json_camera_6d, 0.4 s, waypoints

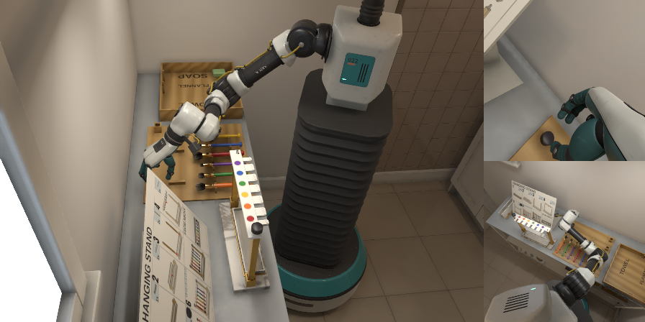R -250 54 1278, -5 73 68, -91 25 -34, 35, tips 15 22 124, 24 71 125, 6 72 125, -10 41 65, -21 39 59. Base. Camera 1016, 6 -73 -68
{"arm": {"position": [-0.250, 0.054, 1.278], "rotation": [0.422, 0.635, -0.647, -0.905, 0.253, -0.342], "gripper": 0.035, "thumb": [0.015, 0.022, 0.124], "index": [0.024, 0.071, 0.125], "middle": [0.006, 0.072, 0.125], "ring": [-0.010, 0.041, 0.065], "little": [-0.021, 0.039, 0.059]}, "base": [0.000, 0.000, 0.000]}

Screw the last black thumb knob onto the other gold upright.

{"arm": {"position": [-0.256, 0.048, 1.284], "rotation": [0.414, 0.635, -0.652, -0.908, 0.243, -0.341], "gripper": 0.035, "thumb": [0.015, 0.021, 0.124], "index": [0.024, 0.071, 0.125], "middle": [0.006, 0.072, 0.125], "ring": [-0.010, 0.041, 0.065], "little": [-0.021, 0.039, 0.059]}, "base": [0.000, 0.000, 0.000]}
